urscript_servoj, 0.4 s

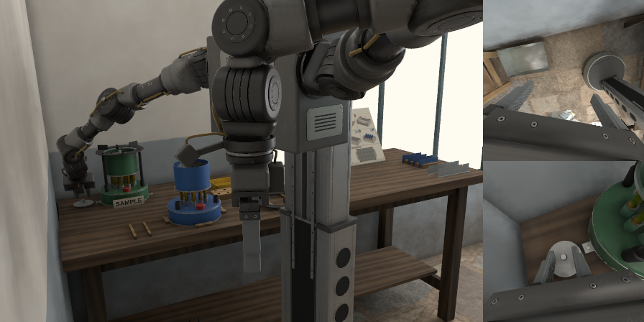R joints 62 58 -123 37 -49 -8 17, 331 -851 46, -22 -60 -77, -94 35 0, 32. L joints 124 58 -124 121 -77 12 112, 430 401 321, 0 0 -100, -61 -79 0, 110. Torso joints 854. Base. Camera 761 842 582, -57 -79 -25, -81 59 -3
servoj([1.0736, 1.0094, -2.1528, 0.6490, -0.8581, -0.1401, 0.3022]) # right
rq_move(181) # right
servoj([2.1633, 1.0057, -2.1708, 2.1172, -1.3432, 0.2131, 1.9584]) # left
rq_move(0) # left
set_torso([0.854])
set_base([0.000, 0.000, 0.0000])

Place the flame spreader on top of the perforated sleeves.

servoj([0.9815, 0.9287, -2.1469, 0.4783, -0.8162, -0.0442, 0.2856]) # right
servoj([2.1642, 1.0069, -2.1707, 2.1194, -1.3436, 0.2126, 1.9595]) # left
set_base([0.000, 0.000, 0.0002])
